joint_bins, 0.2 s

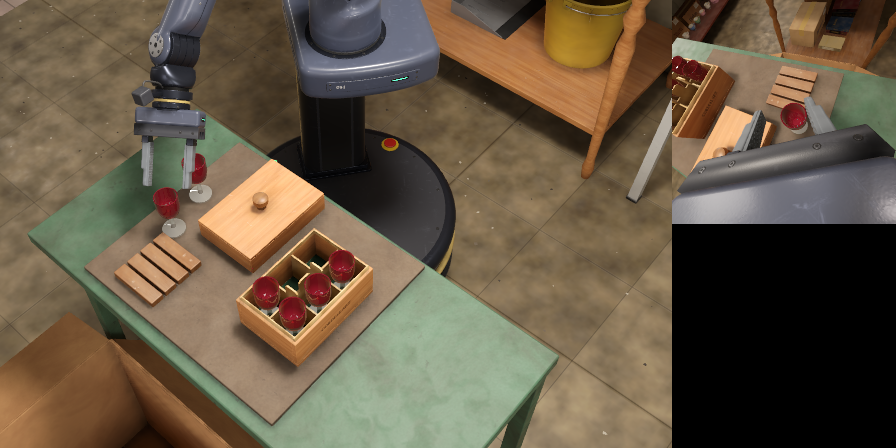R joints 59 39 105 96 30 52, 410 -377 139, 71 -22 -67, -30 -95 0, 58. Torso joints 503. Base. Camera 1408 -242 1260, -60 9 -79, 18 98 -2

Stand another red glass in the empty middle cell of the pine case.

128 130 132 147 123 115 135 128 128 128 128
